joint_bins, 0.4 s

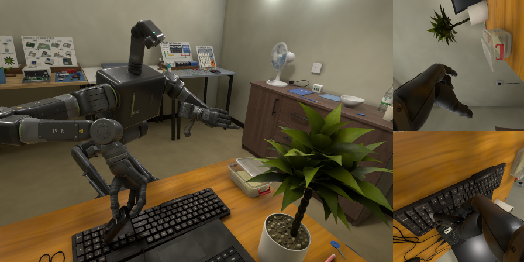R joints 122 83 -105 120 66 -70 -52, 501 -441 85, 45 -69 -57, 31 72 -62, 12, tips 15 32 124, 21 59 126, 4 60 125, -12 60 121, -27 56 110. L joints 65 25 -64 130 -28 -92 -1, 555 103 164, 78 58 -24, -62 70 -35, 66, tips 15 8 124, 16 -102 125, 6 -43 74, -10 -40 66, -21 -39 60. Torso joints 130. Base. Camera 871 -685 535, -48 76 -43, 83 56 6

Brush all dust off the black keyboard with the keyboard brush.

122 68 124 115 121 123 178 0 128 128 128 128 128 128 128 128 128 128 128 128 128 128 128 126 128 127 127 127 129 129 175 128 128 128 128 128 128 128 128 128 128 128 128 128 128 128 130 128 128 128
